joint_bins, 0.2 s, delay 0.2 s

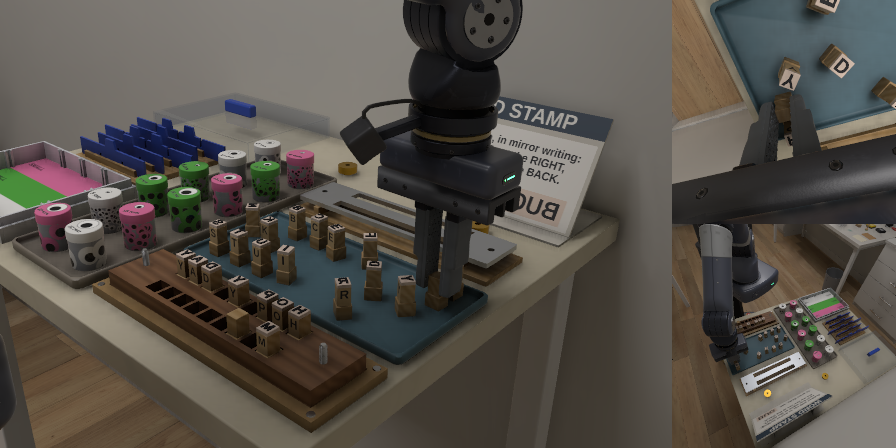R joints 48 48 83 0 49 -24, 380 -361 35, 0 1 -100, 41 91 0, 14. Torso joints 500. Base. Camera -165 -457 333, 86 30 -41, 34 -94 1

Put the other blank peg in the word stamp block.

128 125 128 128 132 128 22 128 128 128 128
